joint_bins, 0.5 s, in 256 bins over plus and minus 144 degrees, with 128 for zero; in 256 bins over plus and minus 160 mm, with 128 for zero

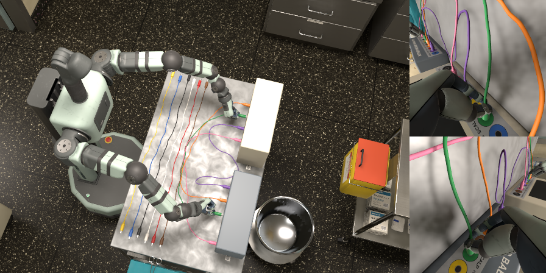R joints 101 3 -30 56 -53 6 -87, 690 -240 50, 71 -18 -68, 2 97 -23, 0, tips 14 32 105, 14 48 105, 6 37 59, -8 34 53. L joints 104 11 -15 60 -43 -3 -99, 689 263 50, 71 21 -68, -6 97 24, 0, tips 13 -29 105, 14 -45 106, 6 -37 59, -8 -34 53. Torso joints 750. Base. Camera 720 -692 2026, -7 37 -92, 97 25 2

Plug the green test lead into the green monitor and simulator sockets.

126 129 129 124 129 126 130 2 128 130 127 128 126 128 128 128 127 128 129 126 126 129 129 122 128 125 130 0 128 126 127 128 130 127 128 128 126 128 127 126 128 128 128 128
